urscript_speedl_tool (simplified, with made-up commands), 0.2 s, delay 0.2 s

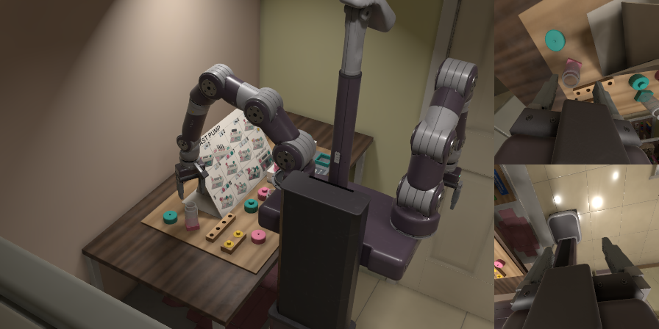R 588 1110 1365, 0 100 0, 85 0 -52, 94. L -199 1244 1570, -2 100 2, 90 1 44, 68. Base. Camera 2250, 0 58 81, 100 0 0

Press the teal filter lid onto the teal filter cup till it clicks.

right: speedl(in_tool([0.000, 0.000, 0.000, 0.00, 0.00, 0.00]), a=5)
right: rq_move(0)
left: speedl(in_tool([0.099, -0.107, 0.134, -0.03, -0.04, -0.16]), a=5)
left: rq_move(69)
set_base([0.000, 0.000, 0.00])
